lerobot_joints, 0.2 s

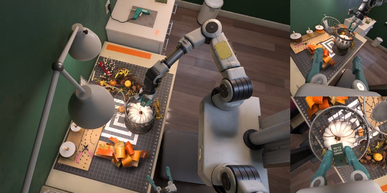R joints 70 78 72 120 101 -49 -24, 429 -161 260, 13 33 -93, 92 -39 0, 26. L joints 98 44 52 143 48 44 26, 331 190 362, 48 -80 -37, -86 -50 -3, 72. Torso joints 702. Camera 432 211 1217, 0 -39 -92, -99 -13 6
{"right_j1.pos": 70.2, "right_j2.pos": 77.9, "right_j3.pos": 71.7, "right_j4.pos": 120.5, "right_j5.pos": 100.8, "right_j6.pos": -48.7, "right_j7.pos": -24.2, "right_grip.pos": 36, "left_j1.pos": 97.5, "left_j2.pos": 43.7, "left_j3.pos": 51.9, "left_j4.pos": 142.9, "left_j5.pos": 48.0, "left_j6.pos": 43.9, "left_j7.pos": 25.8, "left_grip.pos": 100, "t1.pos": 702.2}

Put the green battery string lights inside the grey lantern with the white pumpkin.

{"right_j1.pos": 68.5, "right_j2.pos": 80.4, "right_j3.pos": 67.4, "right_j4.pos": 118.8, "right_j5.pos": 97.2, "right_j6.pos": -45.4, "right_j7.pos": -24.0, "right_grip.pos": 0, "left_j1.pos": 97.5, "left_j2.pos": 43.7, "left_j3.pos": 51.9, "left_j4.pos": 142.8, "left_j5.pos": 48.0, "left_j6.pos": 43.9, "left_j7.pos": 25.8, "left_grip.pos": 100, "t1.pos": 702.2}
